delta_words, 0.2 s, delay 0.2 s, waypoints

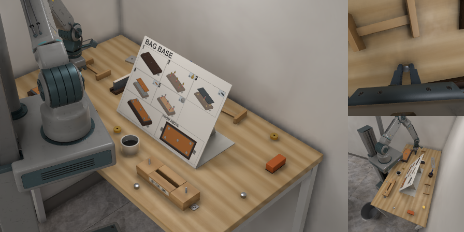R -384 1188 1749, 1 100 0, 57 0 -82, 17. Base. Camera 1202, 0 62 79, 100 0 0

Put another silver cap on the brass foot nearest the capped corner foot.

R left 11 up 32 near 8 cw 1 close 17 B500500500
